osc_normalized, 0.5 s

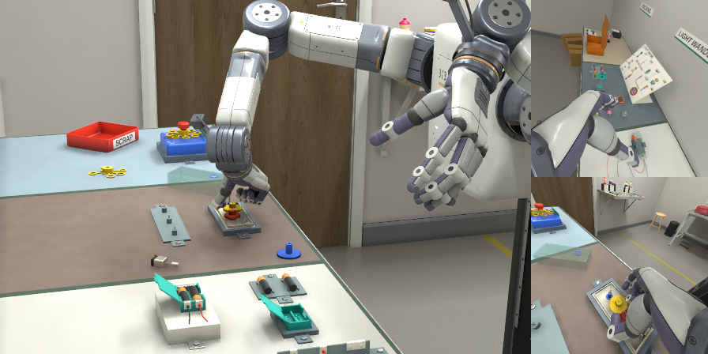R 467 -282 33, 23 -38 -90, -86 -51 0, 31, tips 15 15 107, 16 79 108, 6 43 73, -10 41 63, -22 41 57. L 446 472 350, 77 -12 -63, 2 -98 21, 96, tips 15 12 123, 21 -106 124, 4 -106 125, -13 -107 122, -28 -104 102. Base. Camera 853 1369 652, -25 -92 -31, -96 26 1

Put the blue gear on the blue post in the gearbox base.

[-0.092, 0.366, 0.165, -0.030, -0.029, 0.448, 0.36, 0.000, 0.000, 0.000, 0.000, 0.000, 0.000, 0.000, 0.000, 0.000, 0.000, -0.007, 0.009, 0.002, -0.003, 0.006, 0.000, 0.000, 0.000, 0.000, 0.000, 0.000, -1.00, 0.000, 0.000, 0.000, 0.000, 0.000, 0.000, 0.000, 0.000, 0.000, 0.000, 0.000, 0.000, 0.000, 0.000, 0.000, 0.000, 0.000, 0.000]
